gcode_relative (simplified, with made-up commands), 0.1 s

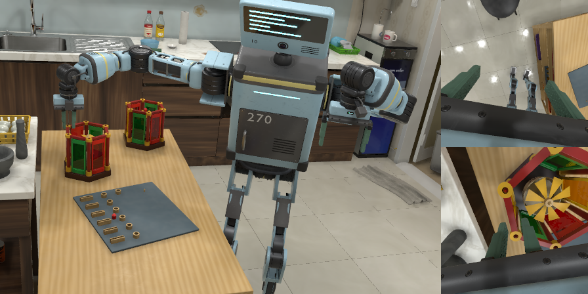R 181 -791 212, 0 0 -100, -47 88 0, 24. L 548 212 460, 0 0 -100, 0 -100 0, 110. Base. Camera 1977 6 1025, -91 -9 -41, -15 98 11

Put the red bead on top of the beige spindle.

T1 G91 G1 X12.8 Y13.3 Z1.6 A0.0 B-0.1 C3.6 S23.9
